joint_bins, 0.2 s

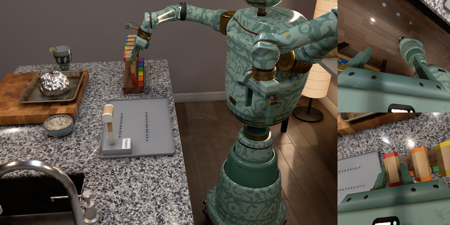R joints 95 70 -85 113 95 -95 88, 514 -383 195, 48 -14 -87, -28 -96 0, 34. L joints 18 135 -13 127 153 -81 41, 297 402 273, 0 0 -100, 0 -100 0, 110. Torso joints 385. Base. Camera 870 1189 837, -28 -81 -52, -94 34 -2

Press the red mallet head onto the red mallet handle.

126 128 128 128 126 130 128 54 128 128 128 128 128 128 128 255 128 128 128 128
